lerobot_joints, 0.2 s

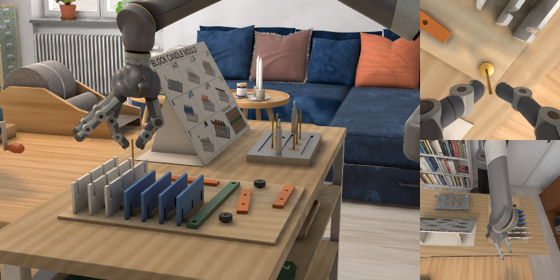R joints -6 54 11 61 -27 71 -44, 773 165 874, 7 6 -100, 76 64 10, 13, tips 0 -19 176, 30 124 157, 0 17 178, -30 124 157. Torso joints 696. Camera -26 1428 1264, 41 -87 -26, -90 -43 -1
{"j1.pos": -6.3, "j2.pos": 54.2, "j3.pos": 11.2, "j4.pos": 61.1, "j5.pos": -27.1, "j6.pos": 71.3, "j7.pos": -44.0, "grip.pos": 9, "thumb_x.pos": 0.0, "thumb_y.pos": -19.3, "thumb_z.pos": 175.8, "index_x.pos": 30.3, "index_y.pos": 124.2, "index_z.pos": 157.3, "middle_x.pos": 0.0, "middle_y.pos": 17.3, "middle_z.pos": 178.1, "ring_x.pos": -30.3, "ring_y.pos": 124.5, "ring_z.pos": 157.0, "t1.pos": 696.0}

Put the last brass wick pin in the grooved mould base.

{"j1.pos": -6.3, "j2.pos": 54.1, "j3.pos": 11.2, "j4.pos": 61.2, "j5.pos": -27.1, "j6.pos": 71.2, "j7.pos": -44.0, "grip.pos": 4, "thumb_x.pos": 0.0, "thumb_y.pos": -14.8, "thumb_z.pos": 175.8, "index_x.pos": 30.3, "index_y.pos": 124.0, "index_z.pos": 157.4, "middle_x.pos": 0.0, "middle_y.pos": 12.7, "middle_z.pos": 178.1, "ring_x.pos": -30.3, "ring_y.pos": 123.9, "ring_z.pos": 157.7, "t1.pos": 696.0}
